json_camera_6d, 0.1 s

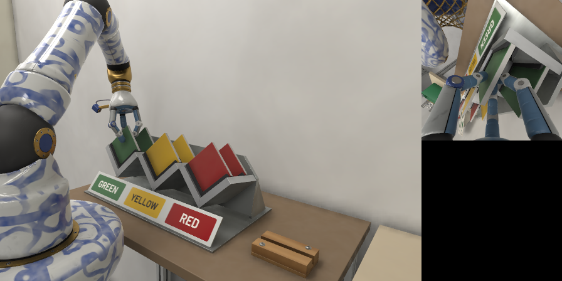R -260 -6 944, 16 97 -16, 60 4 80, 8, tips 0 -16 146, 7 7 145, -7 7 144. Base. Camera 381, 2 -97 -22
{"arm": {"position": [-0.260, -0.006, 0.944], "rotation": [-0.788, 0.221, 0.575, 0.596, 0.036, 0.802], "gripper": 0.008, "thumb": [0.000, -0.016, 0.146], "index": [0.007, 0.007, 0.145], "middle": [-0.007, 0.007, 0.144]}, "base": [0.000, 0.000, 0.000]}

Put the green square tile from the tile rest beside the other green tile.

{"arm": {"position": [-0.260, -0.007, 0.944], "rotation": [-0.787, 0.221, 0.576, 0.596, 0.036, 0.802], "gripper": 0.012, "thumb": [0.000, -0.019, 0.145], "index": [0.010, 0.008, 0.145], "middle": [-0.010, 0.009, 0.143]}, "base": [0.000, 0.000, 0.000]}
